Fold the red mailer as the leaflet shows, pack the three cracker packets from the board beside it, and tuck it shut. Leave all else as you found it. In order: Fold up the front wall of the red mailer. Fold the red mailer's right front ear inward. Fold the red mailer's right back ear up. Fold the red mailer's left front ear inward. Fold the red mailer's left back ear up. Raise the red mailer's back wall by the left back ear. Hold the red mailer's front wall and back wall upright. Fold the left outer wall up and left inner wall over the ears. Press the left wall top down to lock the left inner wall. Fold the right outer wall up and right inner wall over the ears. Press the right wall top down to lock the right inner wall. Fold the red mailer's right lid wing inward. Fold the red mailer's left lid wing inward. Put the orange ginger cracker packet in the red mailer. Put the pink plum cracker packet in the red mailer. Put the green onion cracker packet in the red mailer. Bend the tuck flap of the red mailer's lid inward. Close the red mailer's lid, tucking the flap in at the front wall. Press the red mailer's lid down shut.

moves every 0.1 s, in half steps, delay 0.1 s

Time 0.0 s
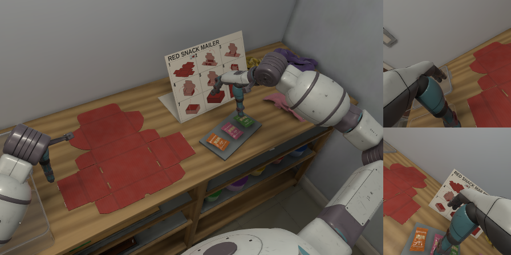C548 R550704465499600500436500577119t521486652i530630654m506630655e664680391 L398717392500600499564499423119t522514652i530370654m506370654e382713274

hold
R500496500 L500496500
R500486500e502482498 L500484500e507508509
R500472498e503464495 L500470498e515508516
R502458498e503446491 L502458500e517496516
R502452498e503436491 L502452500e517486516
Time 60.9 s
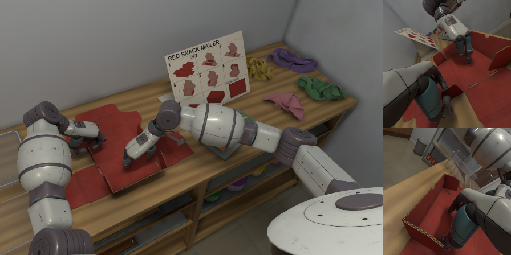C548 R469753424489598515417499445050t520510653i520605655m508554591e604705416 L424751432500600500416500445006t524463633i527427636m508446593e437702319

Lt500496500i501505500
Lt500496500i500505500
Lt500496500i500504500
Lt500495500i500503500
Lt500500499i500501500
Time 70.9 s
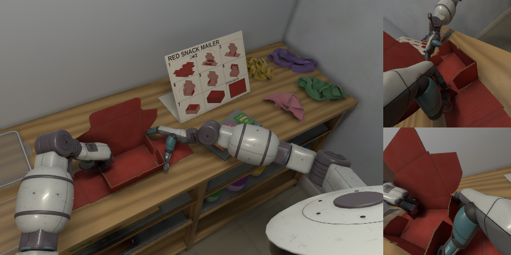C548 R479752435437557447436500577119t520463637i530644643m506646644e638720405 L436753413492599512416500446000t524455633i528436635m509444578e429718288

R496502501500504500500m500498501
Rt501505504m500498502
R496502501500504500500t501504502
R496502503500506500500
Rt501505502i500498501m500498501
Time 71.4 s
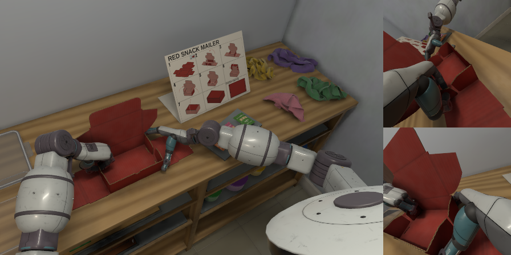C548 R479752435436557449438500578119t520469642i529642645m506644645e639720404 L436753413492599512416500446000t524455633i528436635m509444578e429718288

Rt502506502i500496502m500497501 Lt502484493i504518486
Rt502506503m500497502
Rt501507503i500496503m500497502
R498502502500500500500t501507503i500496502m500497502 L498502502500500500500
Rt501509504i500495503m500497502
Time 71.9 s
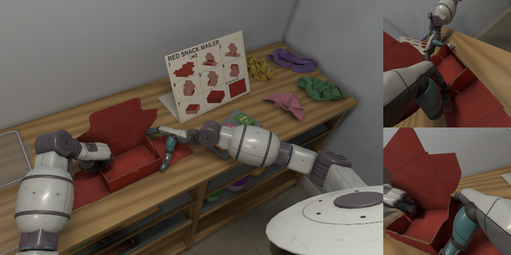C548 R479752435435557449438500578119t520473644i529640647m506640647e639720404 L436752413492599512416500446000t524455633i528436635m509444578e429718288

R498502500t501509503i500492503m500496502
Rt501509503i500491504
Ri500490504
Rt501510503i500489504
R496502499500502498500i500488505m499498501
R494504499t501511504m499497501
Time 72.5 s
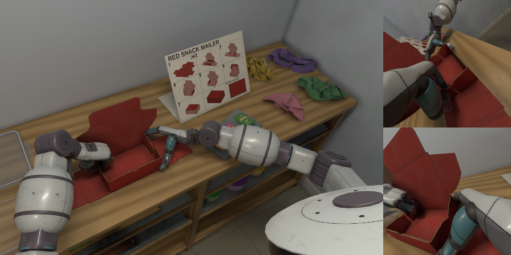C548 R479752435435557449438500578119t521475645i530640647m507638649e639720404 L436752413492599513416500446000t524455633i528436635m509444578e429718288

Rt501512504
L502502500
Rt502512504
Rt502511503i500489504
Rt502509503m498499500 Lt502489495i503513490
Ri500490504 Lt501497499i501504498
Rt502508503 Lt500501500i500499500
R496504499
Lt500501500
Li499499501
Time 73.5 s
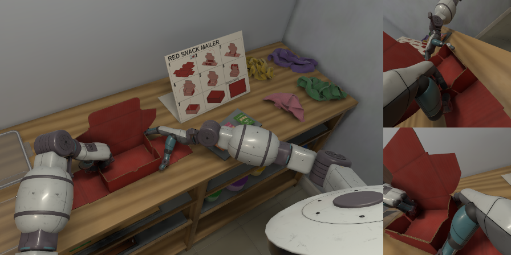C548 R478752435435557449438500579119t521475645i530640647m506637649e639720405 L436753413492599512416500446000t524457633i528435635m509444578e429718288

Lt500503500i499496501
Lt501507500i499491500m500501505
Lt501512501i499487499m500502509
R498504498 Lt501513501i499486499m500501511
Lt500511502i498487500m500500510
Rt500508502 Lt499509501i498488500
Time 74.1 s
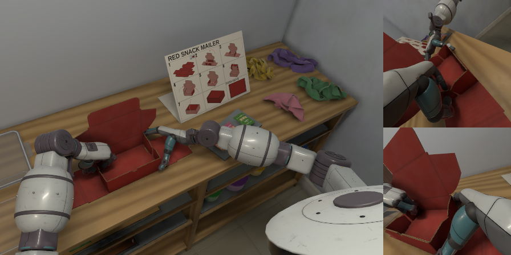C548 R478752435435557450438500579119t521475645i530641647m506638649e639720404 L436752413492599513416500446016t525470634i526421635m509446585e429718288

Lt497509506i498489500m500499507
Lt496509511i498489505m500499507
Lt497506508m500499507
Lt499502502m500500503
Rt499508502i499488504 Lt501499498m500501498
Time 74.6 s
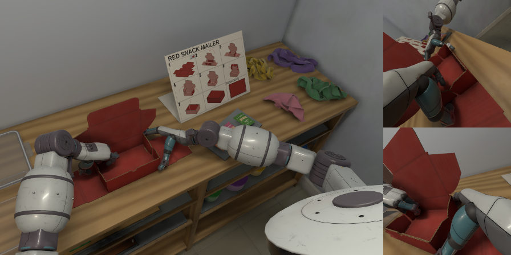C548 R478752435435557450439499579119t522475645i530641647m506637649e639720404 L436753413492599512416500446037t521482644i523404640m509445597e429718288

Lt501498496m500501496
L500492500t502498496
Ri499488505m500498501 L500466498m500500498
Rt498509503i500487505 L500440498
L499428494
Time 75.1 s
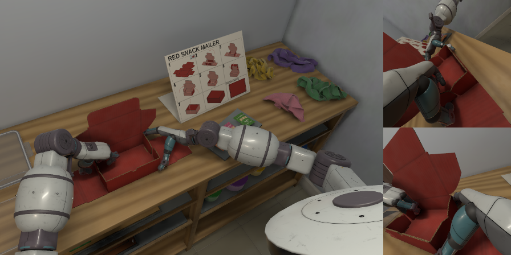C548 R478752435435557450439499579119t522476645i530641647m507637649e639720404 L436748413492599512416500445034t523480639i523404640m509446593e427716288

L494432485499500496500
L470450464498500488500
R502504502t499508502i499488504 L448474441497500480500
R511504508 L432498426498500474500
R521502515 L432514427498500474500
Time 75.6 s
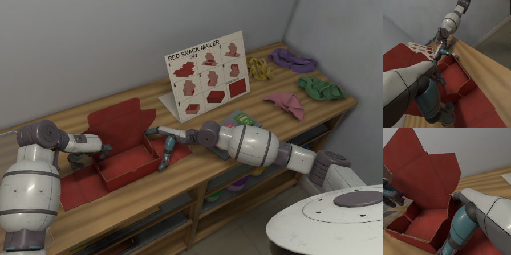C548 R478752435435557450439500579119t521475645i531639647m508637649e639720404 L429735404501599511417507445034t523480639i523404640m509445593e423713281

R529502520 L445540444497500480500
R532502521 L466564463498500488500
R530502524 L483582480497500494500e507520481
R525502520 L491578493
R516502512 L496548501
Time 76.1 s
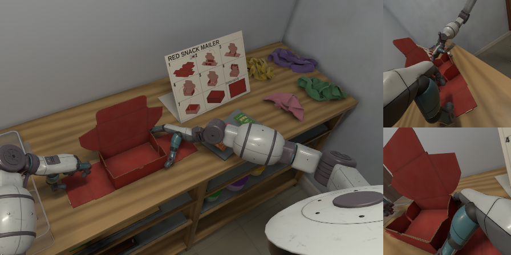C548 R485752440435557450439500579119t521476645i530639647m508637649e644718404 L419749393514598510418518445034t523480639i523404640m509445593e424717274

L500518502
R502502502
hold
hold
hold
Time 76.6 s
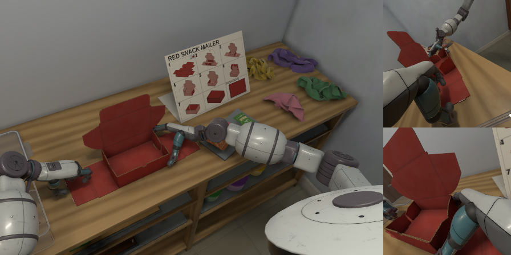C548 R486752440435557450438500579119t521476645i530639647m508637649e645718404 L419753393514599510418517445034t523480639i523404640m509445593e424718274

L502498498
L502496498
Rt499507502i499488505m497499500 L502496498
hold
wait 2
Rt499506501i500487505 L498512502
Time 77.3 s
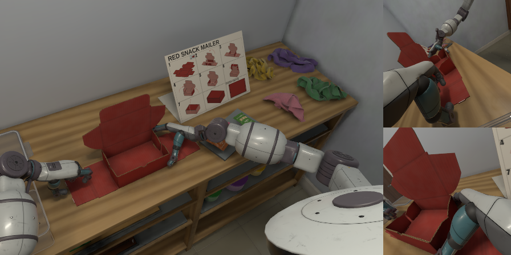C548 R486752440435557450438500579119t521475645i530640647m507637649e645718404 L419752392514599510418517445034t523480639i523404640m509445593e424718273

L496524503500502500500
Rt499505501 L496532503
Rt500506502 L494528503500502500500
Ri499486505 L498518502
Rt500507502
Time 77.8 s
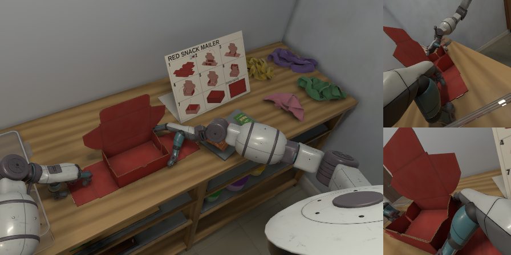C548 R486752440435557450438500579119t521475645i530640647m507637649e645718404 L418758393514598510417517446034t523480639i523404640m509445593e426719275

Rt499507502
L500504500
hold
L505500503
L509496505
L511496508
L512500510
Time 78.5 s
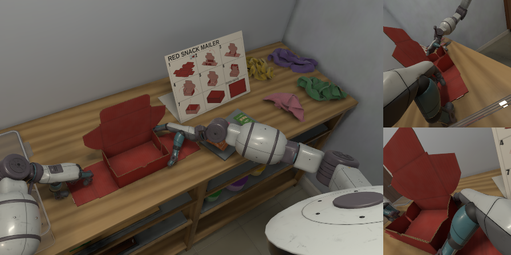C548 R486752440435557450438500579119t521475645i530639647m507637649e645718404 L420757393514599510417517446034t523480639i523404640m509445593e426719275

L514502512
L514502510
L509500507
Lt500499500
hold
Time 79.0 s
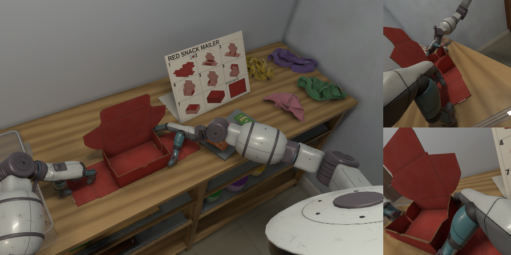C548 R486752441435557450438500579119t521475645i530639647m507637649e645718404 L422757395514599510417517446036t523481639i523404640m509445593e426720276

hold
L500488502503500495500t500498499
L498472500505500491500
L498458498508500489500t499497499
L498452498512500484500
L500446500515500479500
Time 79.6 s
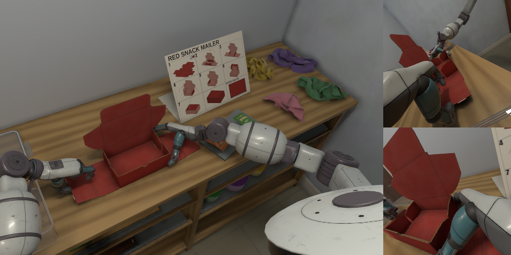C548 R486752441435557450438500579119t521475645i530639647m507637649e645718404 L422749395522596515419526447034t523479639i523404640m509445593e426720275

L505440505516500475500
L514434510516500473500t500501500e503502506
L523432517516500475500
L534432525513500478500
L547440531511502482500
